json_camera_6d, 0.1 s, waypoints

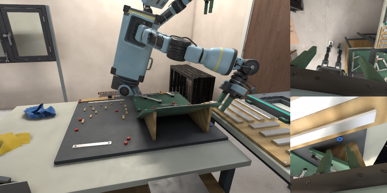R 350 48 779, -46 85 25, 15 35 -93, 35. L 442 -599 1176, 0 93 37, -6 37 -93, 110. Base. Camera 445, 0 -93 -38
{"right": {"position": [0.350, 0.048, 0.779], "rotation": [0.874, 0.393, 0.285, 0.145, 0.349, -0.926], "gripper": 0.035}, "left": {"position": [0.442, -0.599, 1.176], "rotation": [0.998, 0.019, -0.059, -0.062, 0.373, -0.926], "gripper": 0.110}, "base": [0.000, 0.000, 0.000]}

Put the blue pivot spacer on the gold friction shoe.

{"right": {"position": [0.335, 0.073, 0.779], "rotation": [0.850, 0.398, 0.345, 0.197, 0.367, -0.909], "gripper": 0.035}, "left": {"position": [0.442, -0.598, 1.176], "rotation": [0.998, 0.019, -0.059, -0.062, 0.375, -0.925], "gripper": 0.110}, "base": [0.001, 0.000, 0.000]}
